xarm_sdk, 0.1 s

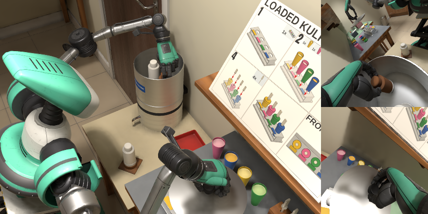R 455 -461 1025, 1 0 -100, 99 -16 1, 25, tips 15 26 124, 21 66 125, 4 66 125, -12 61 122, -28 63 109. L 635 132 897, 0 0 -100, 19 98 0, 31, tips 14 -24 125, 24 -70 125, 6 -70 125, -10 -40 66, -22 -39 59. Base. Camera 113 -866 1887, 31 61 -73, 88 -47 -2
right.set_servo_cartesian([455.4, -460.8, 1024.6, 179.7, -0.1, 80.8])
right.set_gripper_position(223)
right.move_thumb(15.1, 25.9, 124.0)
right.move_index(21.3, 65.7, 125.1)
right.move_middle(4.1, 66.4, 125.0)
right.move_ring(-12.4, 60.9, 121.8)
right.move_little(-28.0, 62.9, 109.3)
left.set_servo_cartesian([635.3, 131.9, 896.5, -179.9, 0.2, 168.9])
left.set_gripper_position(278)
left.move_thumb(14.5, -23.6, 124.5)
left.move_index(23.8, -69.8, 125.2)
left.move_middle(6.5, -70.2, 125.5)
left.move_ring(-10.0, -40.4, 65.6)
left.move_little(-21.7, -39.2, 59.3)
base.move(0.0, 0.0, 0.0)

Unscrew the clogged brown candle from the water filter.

right.set_servo_cartesian([455.6, -460.8, 1025.1, 179.7, -0.1, 80.8])
right.set_gripper_position(88)
right.move_thumb(16.5, 50.8, 116.0)
right.move_index(20.3, 52.6, 121.1)
right.move_middle(4.4, 55.4, 120.3)
right.move_little(-27.9, 62.9, 109.3)
left.set_servo_cartesian([635.7, 131.8, 896.0, -179.9, 0.2, 169.9])
left.set_gripper_position(218)
left.move_thumb(15.5, -29.6, 124.5)
left.move_index(23.8, -64.8, 125.2)
left.move_middle(6.5, -65.2, 125.5)
left.move_ring(-10.1, -40.6, 65.7)
left.move_little(-21.4, -39.1, 59.3)
